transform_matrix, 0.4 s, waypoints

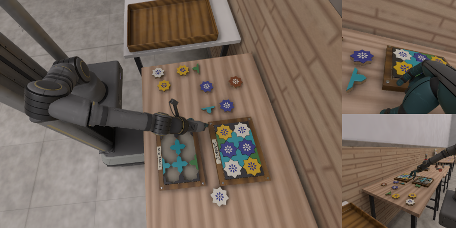R 524 -205 915, 19 43 -88, 91 -41 0, 32, tips 12 8 104, 13 70 106, 6 37 62. Base. Camera 445 -450 1586, -4 41 -91, 99 -9 -8
matrix: 0.366 0.911 0.192 0.524 0.805 -0.413 0.426 -0.205 0.467 -0.002 -0.884 0.915; gripper: 0.032; thumb: 0.012 0.008 0.104; index: 0.013 0.070 0.106; middle: 0.006 0.037 0.062
base: 0.000 0.000 0.000

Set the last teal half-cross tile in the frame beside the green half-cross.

matrix: -0.021 1.000 -0.006 0.582 0.895 0.022 0.446 -0.146 0.446 0.004 -0.895 0.903
